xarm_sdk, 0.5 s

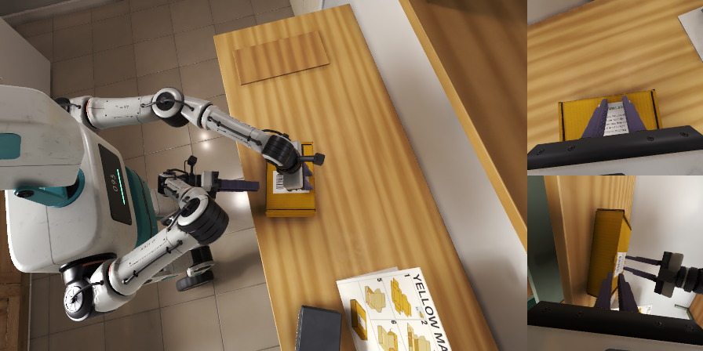R 470 -63 951, 91 -28 -30, 29 -9 95, 13. L 634 -104 951, 32 -12 -94, -34 -94 0, 34. Base. Camera 471 -348 1852, 4 32 -94, 94 -33 -8
right.set_servo_cartesian([469.9, -62.5, 951.2, 107.7, 0.1, 72.7])
right.set_gripper_position(88)
left.set_servo_cartesian([634.3, -103.9, 950.9, 180.0, -19.8, -20.0])
left.set_gripper_position(227)
base.move(0.0, 0.0, 0.0)

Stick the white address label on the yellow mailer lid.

right.set_servo_cartesian([481.2, -74.8, 917.4, 112.0, 0.0, 74.8])
left.set_servo_cartesian([634.8, -104.4, 946.7, 179.9, -19.7, -20.1])
left.set_gripper_position(228)
